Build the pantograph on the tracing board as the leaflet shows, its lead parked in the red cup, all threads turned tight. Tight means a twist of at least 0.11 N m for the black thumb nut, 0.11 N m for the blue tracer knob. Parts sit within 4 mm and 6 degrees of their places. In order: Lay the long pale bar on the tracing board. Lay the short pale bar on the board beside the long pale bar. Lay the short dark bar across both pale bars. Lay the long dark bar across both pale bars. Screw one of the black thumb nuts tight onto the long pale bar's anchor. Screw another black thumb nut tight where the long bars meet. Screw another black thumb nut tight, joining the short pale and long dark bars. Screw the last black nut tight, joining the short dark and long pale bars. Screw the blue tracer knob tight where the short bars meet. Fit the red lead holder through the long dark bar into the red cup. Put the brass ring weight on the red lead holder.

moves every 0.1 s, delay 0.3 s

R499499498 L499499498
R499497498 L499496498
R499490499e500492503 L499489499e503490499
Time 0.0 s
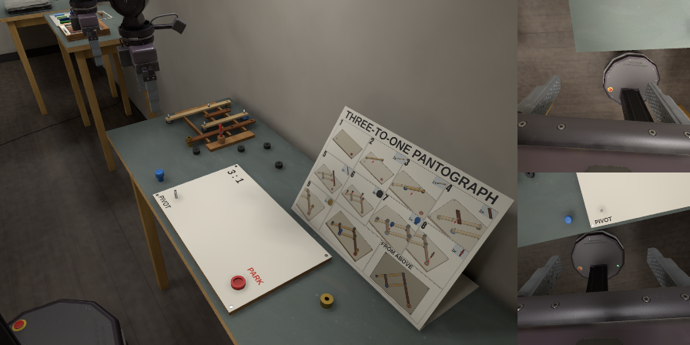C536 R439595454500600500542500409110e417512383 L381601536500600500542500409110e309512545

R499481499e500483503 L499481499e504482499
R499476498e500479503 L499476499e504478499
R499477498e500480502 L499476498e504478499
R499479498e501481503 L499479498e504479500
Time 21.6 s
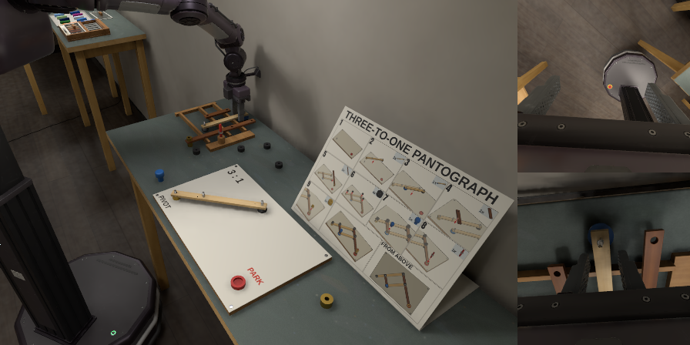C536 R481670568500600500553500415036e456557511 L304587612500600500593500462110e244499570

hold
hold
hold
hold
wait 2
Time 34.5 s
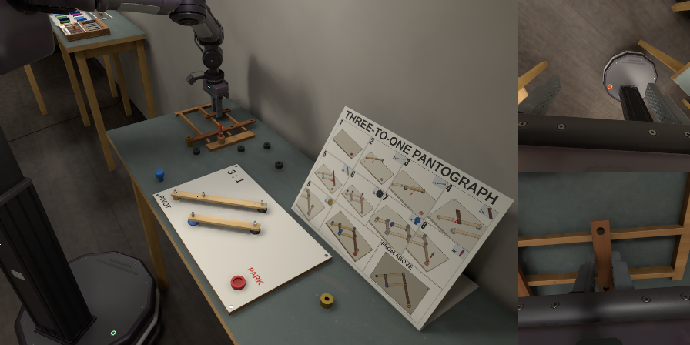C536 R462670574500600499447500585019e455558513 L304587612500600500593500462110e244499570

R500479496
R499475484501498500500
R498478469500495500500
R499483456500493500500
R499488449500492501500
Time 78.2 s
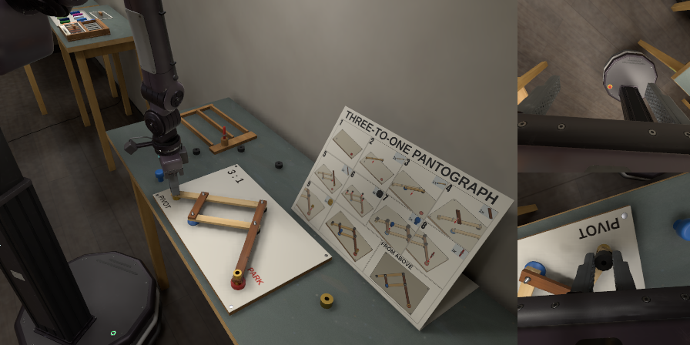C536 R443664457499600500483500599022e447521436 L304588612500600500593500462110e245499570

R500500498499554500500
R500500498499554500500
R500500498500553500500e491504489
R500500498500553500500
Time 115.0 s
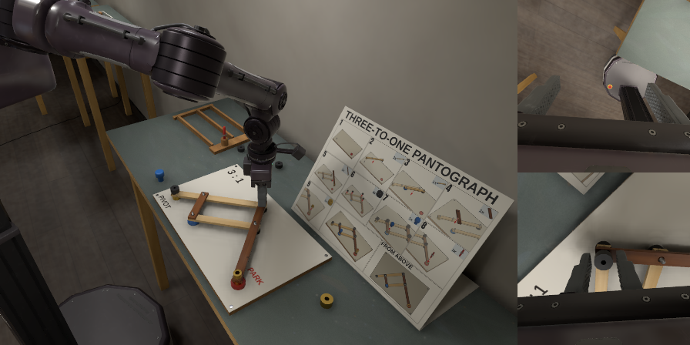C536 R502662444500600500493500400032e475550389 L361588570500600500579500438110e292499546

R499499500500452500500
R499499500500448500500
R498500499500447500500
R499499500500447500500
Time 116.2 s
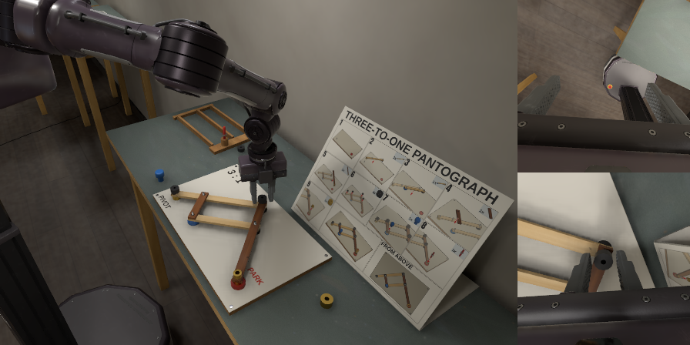C536 R502662444500600500589500546032e475548390 L360588570500600500579500438110e292499546

R499499499500448500500
R499499500500448500500
R499499500500447500500e502498504
R499499500500447500500
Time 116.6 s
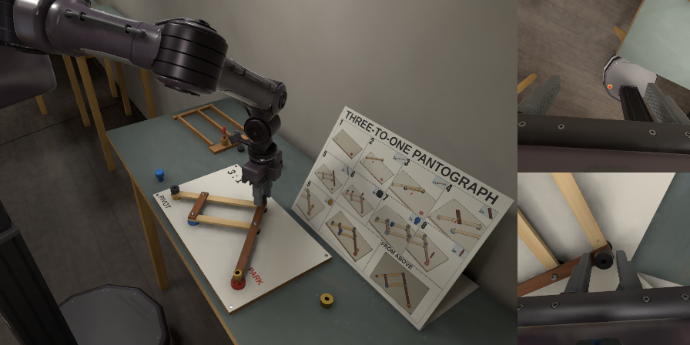C536 R502662443500600500538500592032e475548390 L360588570500600500579500438110e292499546

R498498500500447500500
R498499499500447500500
R499499499501448500500e503497505
R499499500501448500500
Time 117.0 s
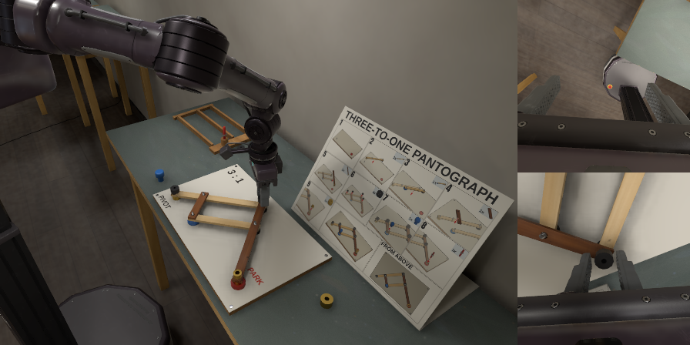C536 R502662444500600499460500592032e476547390 L360588570500600500579500438110e292499546

R499498500500447500500
R498499499500447500500
R499499500500460500500
R499499500500481500500
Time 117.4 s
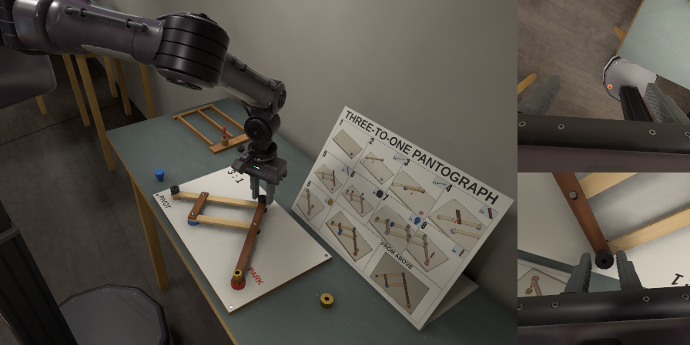C536 R502661444500600500407500536032e476546391 L360588570500600500579500438110e292499546

hold
R499499499
R499499499500500500486
hold
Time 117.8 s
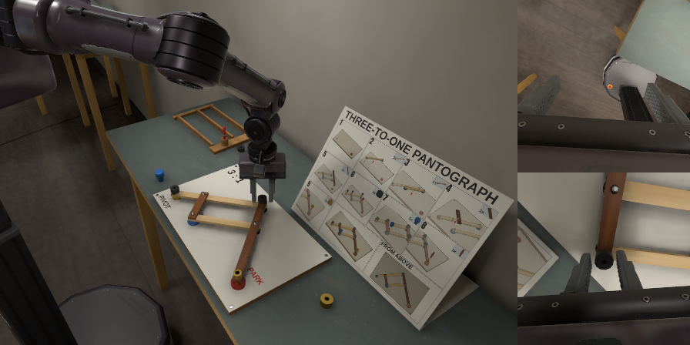C536 R502661444500600500400500500032e476546391 L360588570500600500579500438110e292499546

hold
hold
hold
hold
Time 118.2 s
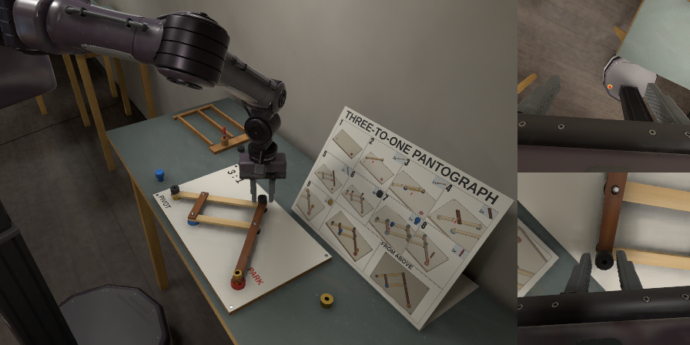C536 R502661444499600500400499499026e476546391 L360588570500600500579500438110e292499546

R499499500500512499500
R499499500500533499495
R499499499500548500500
R499500499500552500500
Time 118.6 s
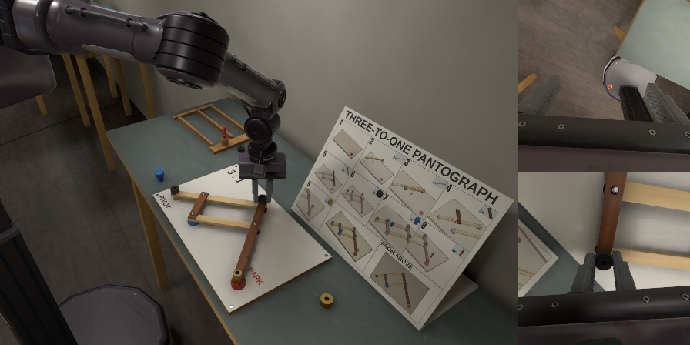C536 R502661444500600500400500507022e476546391 L360588570500600500579500438110e292499546

R500499499500552499500
R500499499500553499500e501501502
R500500500500553499500
R500500500500553499500
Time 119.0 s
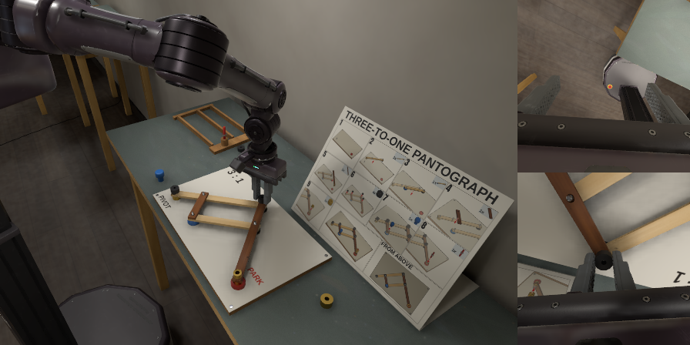C536 R502661444499600500431500573022e476547390 L360588570500600500579500438110e292499546

R500500500500553500500
R500500499500552500500
R500500499500552499500
R500500499499553500500e501499502
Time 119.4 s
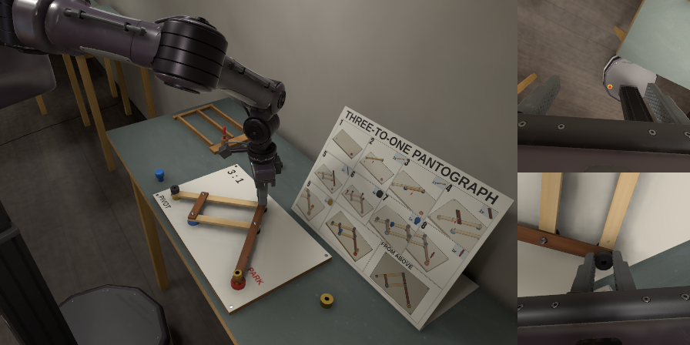C536 R502662444499600500515500599022e475548390 L360588570500600500579500438110e292499546

R500500499499553500500
R500500499500553500500
R500500498500553500500
R500500498500552500500
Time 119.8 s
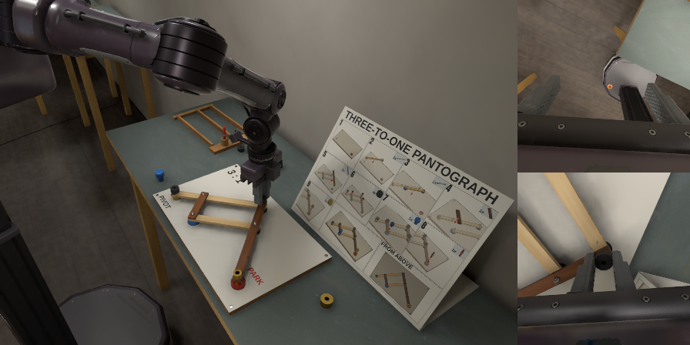C536 R502662444500600500575500567022e475548390 L360588570500600500579500438110e292499546

R500500498499552500500
R500500499499553500500
R500500499500553500500
R499500499500552500500e501499502
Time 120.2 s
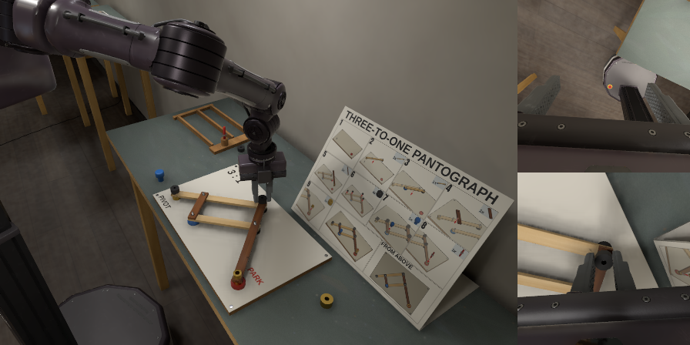C536 R502662444500600500599500483022e475549389 L360588570500600500579500438110e292499546

R499500499500552500500
R499500500500553500500
R499500500500553500500
R499500500500552500500
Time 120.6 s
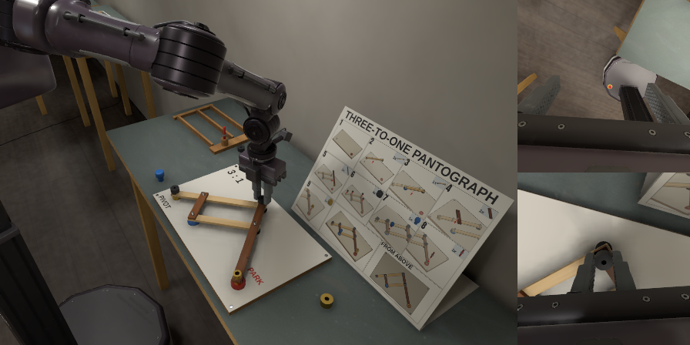C536 R502662444500600500565499424022e475549389 L360587570500600500579500438110e292499546

R499500500501540500510
R499500500501520500500
hold
hold
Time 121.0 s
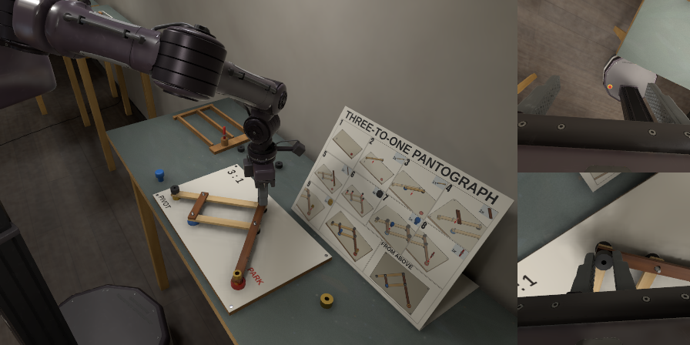C536 R502662443500600500495500400022e475550389 L360588570500600500579500438110e292499546

hold
hold
R498498500500488500500
R498499500500467500500
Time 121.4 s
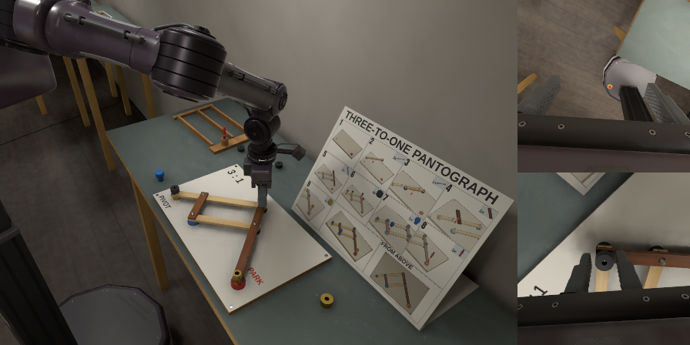C536 R502662444500600500493500400032e475550389 L361588570500600500579500438110e292499546

R499499500500452500500
R499499500500448500500e502498504
R499499500500448500500
R499499500500448500500
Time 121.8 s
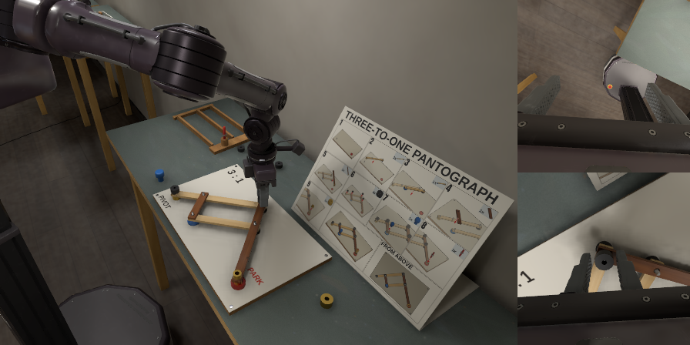C536 R502662444500600500535500406032e475550389 L360588570500600500579500438110e292499546

R499499499500447500500
R499499499500447500500
R499499499500448500500
R499499500500448500500e502498504
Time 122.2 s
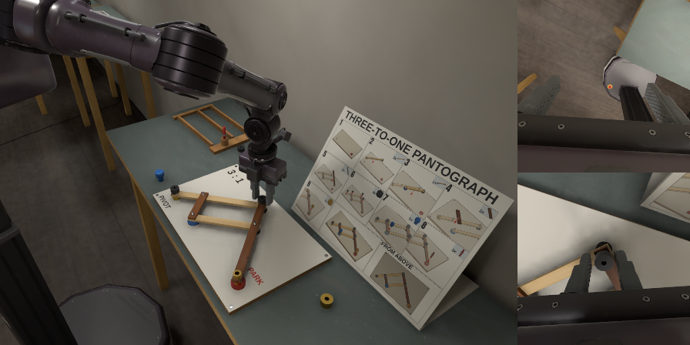C536 R502662444500600500592500460032e475549389 L360588570500600500579500438110e292499546

R499499500500447500500
R499499500501447499500
R498499499500448500500
R498499499500448500500
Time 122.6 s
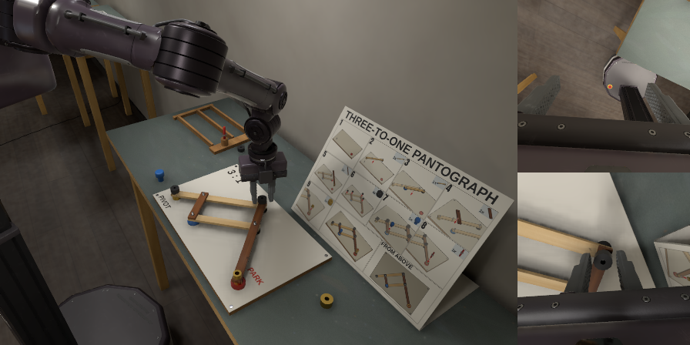C536 R502662444500600500593500537032e475549390 L360587570500600500579500438110e292499546

R499499500500447500500e502498504
R499499499500447500500
R499499500500447500500
R499500499500448500500
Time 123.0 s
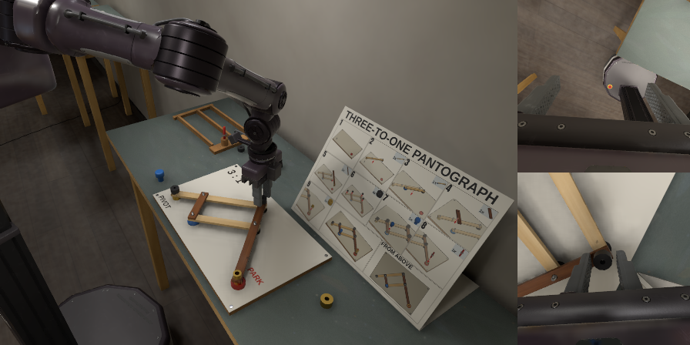C536 R502662444500600500538500592032e475548390 L360588570500600500579500438110e292499546

R499499500501448500500
R499499500501447500500e502495503
R499499499500447500500
R499498500500448499500
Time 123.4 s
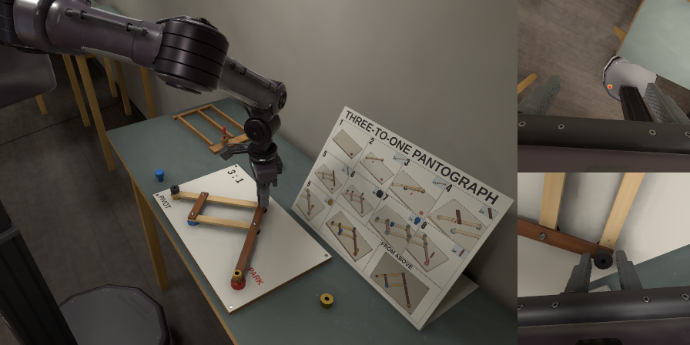C536 R502662444499600500452500588032e476548390 L360588570500600500579500438110e292499546

R498499499500448500500
R498499499500447500500
R499499500500459500500
R499499500500481500500
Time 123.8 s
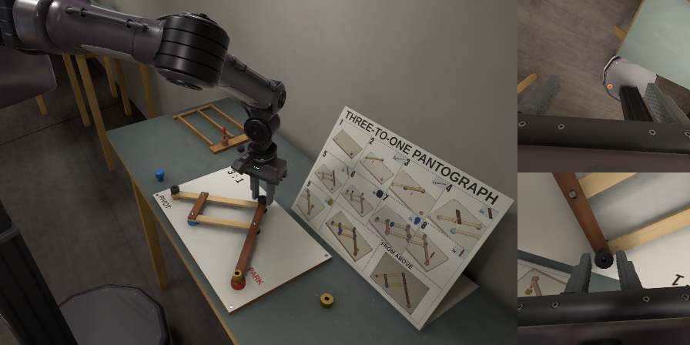C536 R502662444500600500407500536032e476546391 L360588570500600500579500438110e292499546

R499499500500495500500
hold
R499499499500500500485
hold
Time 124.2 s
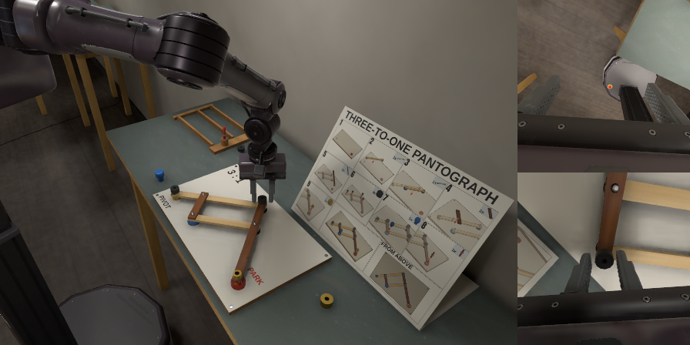C536 R502662444500600500400500499032e476546391 L360588570500600500579500438110e292499546

hold
hold
hold
hold
hold
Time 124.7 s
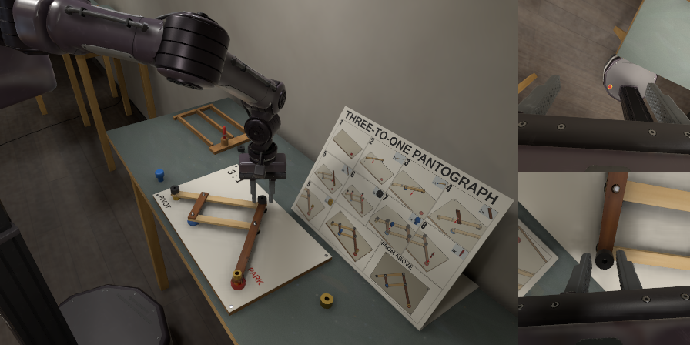C536 R502662443499600500400499499022e476546391 L360588570500600500579500438110e292499546

R500499500500500499493
R500499500500500499504
hold
hold
hold
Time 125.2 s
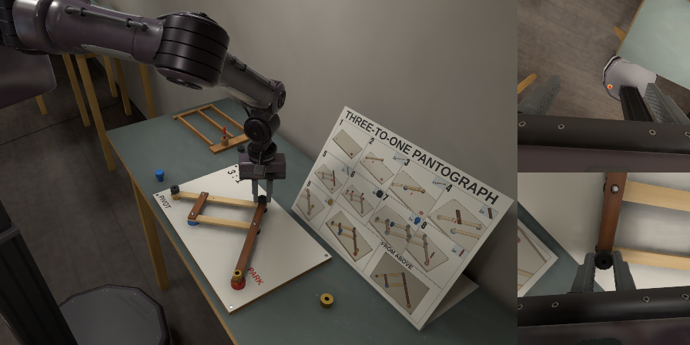C536 R502662444500600500400500499022e476546391 L360588570500600500579500438110e292499546

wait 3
R499499500500523500500
R499499500500546500500
R499500499500554500500
R499500499500552499500
R499499499500540499500
R499499499500526500500e502499504
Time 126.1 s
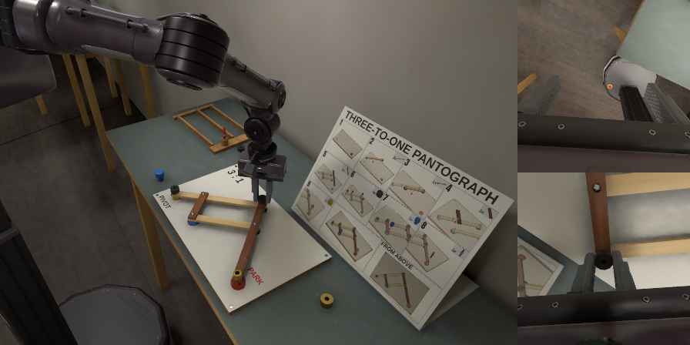C536 R502662444500600500409500542022e476547391 L360588570500600500579500438110e292499546

R500499499500519500500
R500499500500518500500
R500499500500518499500
R500500500500521499500
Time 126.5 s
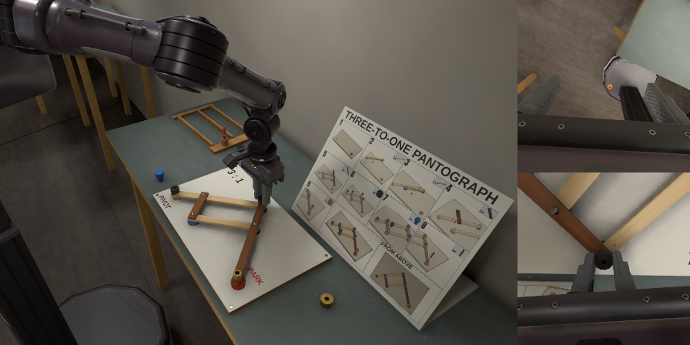C536 R502662444499600500446500584022e476547391 L360587570500600500579500438110e292499546

R500500499500533500500
R499500499500544500500
R499500499500538500500
R499500499500526500500
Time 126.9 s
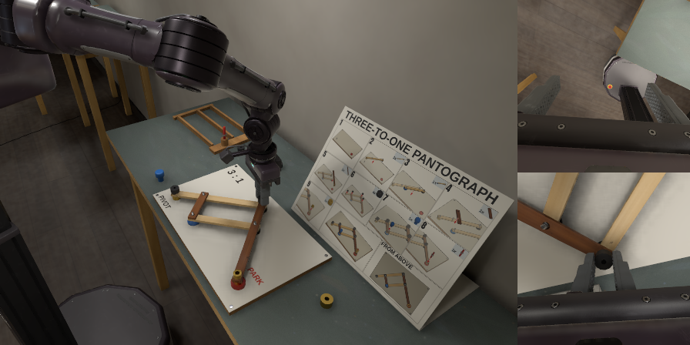C536 R502662444500600500481500598022e476547390 L360588570500600500579500438110e292499546

R499500499500520500500
R499500499500518500500
R499500499500518500500
R499500499500520500500
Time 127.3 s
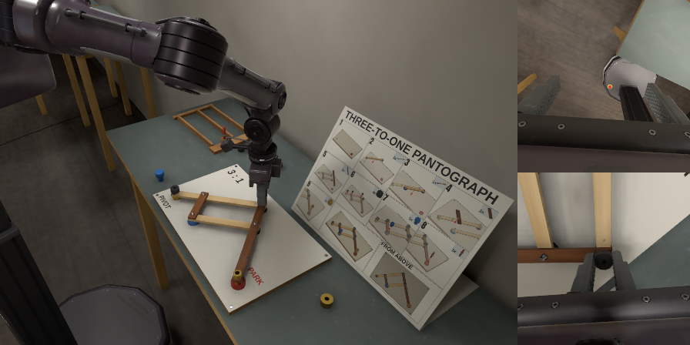C536 R502662444500600500523500597022e475548390 L360588570500600500579500438110e292499546

R499500499500533500500
R499500499499547500500e502500504
R500500499499553500500
R500500499500554500500
